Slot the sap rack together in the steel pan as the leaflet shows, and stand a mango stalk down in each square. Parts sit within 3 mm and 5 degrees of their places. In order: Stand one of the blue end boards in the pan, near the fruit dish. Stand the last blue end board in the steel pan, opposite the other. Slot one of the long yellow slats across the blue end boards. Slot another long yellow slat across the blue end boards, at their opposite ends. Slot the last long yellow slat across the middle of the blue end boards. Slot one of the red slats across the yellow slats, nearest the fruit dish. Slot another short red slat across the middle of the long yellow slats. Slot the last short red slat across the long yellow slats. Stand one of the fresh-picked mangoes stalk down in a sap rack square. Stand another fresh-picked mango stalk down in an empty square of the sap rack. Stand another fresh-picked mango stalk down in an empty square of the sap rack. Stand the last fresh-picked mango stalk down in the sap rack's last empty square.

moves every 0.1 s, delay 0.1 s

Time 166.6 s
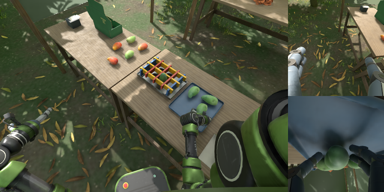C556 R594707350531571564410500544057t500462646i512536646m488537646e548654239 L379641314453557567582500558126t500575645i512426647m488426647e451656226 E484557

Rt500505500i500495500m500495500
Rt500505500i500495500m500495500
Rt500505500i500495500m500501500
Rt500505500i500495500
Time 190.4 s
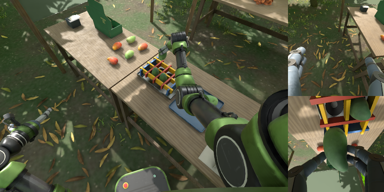C557 R537660450457581540428495431038t500472645i512529646m488526646e550625329 L379641313453557567582500558126t500575645i512426647m488426647e451656225 E484557

R503522488493498497500
R502509494
hold
hold
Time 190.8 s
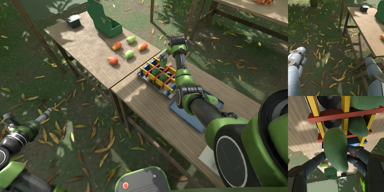C557 R539671445460587529430491429038t500472645i512529646m488526646e550624329 L379641313453557567582500558126t500575645i512426647m488426647e451656225 E484557

hold
hold
hold
R499498499
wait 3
R500503498501500501500
R500508498502500502500
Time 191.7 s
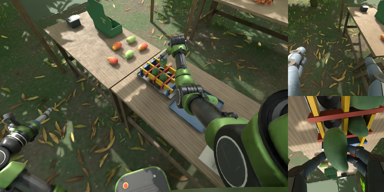C557 R539671445460587529430491430038t500472645i512529646m488526646e550624329 L379641313453557567582500558126t500575645i512426647m488426647e451656225 E484557

R500515497503499503500
R501519498503499504500
R501520498
R501519498502500502500
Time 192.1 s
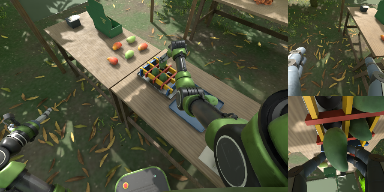C557 R539676445457584531431491429038t500472645i512529646m488526646e551626328 L379641313453557567582500558126t500575645i512426647m488426647e451656225 E484557

R500518498
R500518498
R500518498
R500516499
